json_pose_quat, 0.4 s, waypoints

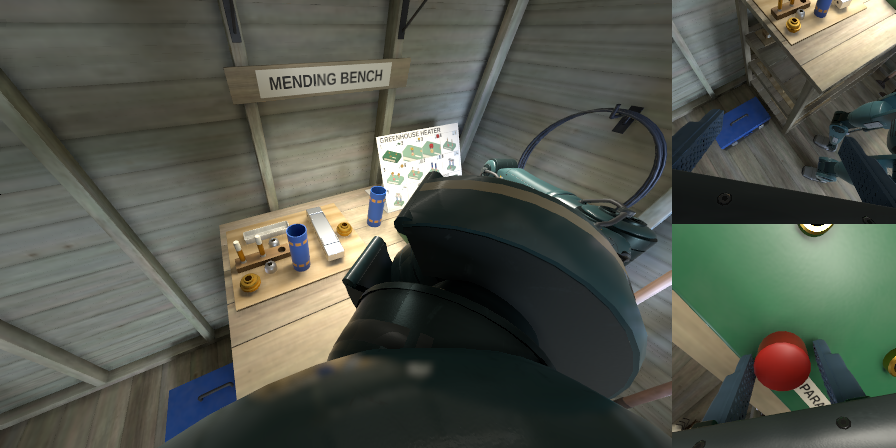R 4 -747 91, 0 0 -100, 48 -88 0, 55. L 377 246 345, 16 -67 -73, -98 -20 -2, 110. Base. Head -57 41. Camera 75 -71 579, 41 -63 -66, -84 -54 0
{"right": {"position": [0.004, -0.747, 0.091], "rotation": [0.002, 0.969, 0.249, -0.001], "gripper": 0.055}, "left": {"position": [0.377, 0.246, 0.345], "rotation": [0.225, 0.718, -0.590, 0.294], "gripper": 0.110}, "base": [0.000, 0.000, 0.000], "head": [-0.997, 0.720]}

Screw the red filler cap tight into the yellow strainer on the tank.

{"right": {"position": [0.005, -0.747, 0.090], "rotation": [0.002, 0.969, 0.246, -0.001], "gripper": 0.038}, "left": {"position": [0.377, 0.245, 0.345], "rotation": [0.226, 0.718, -0.590, 0.293]}}
